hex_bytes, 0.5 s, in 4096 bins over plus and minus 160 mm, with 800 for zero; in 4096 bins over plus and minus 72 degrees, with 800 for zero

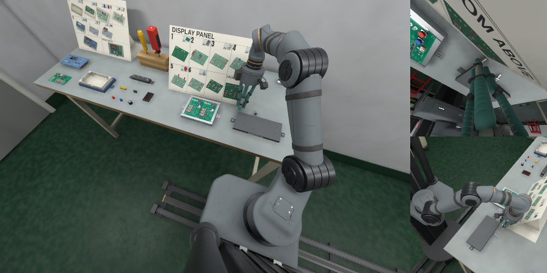R 182 601 497, -9 97 -24, 35 26 90, 22. Base. Camera 635, 0 88 47, 100 0 0

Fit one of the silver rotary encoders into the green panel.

7FF80187E800800800D32800800800
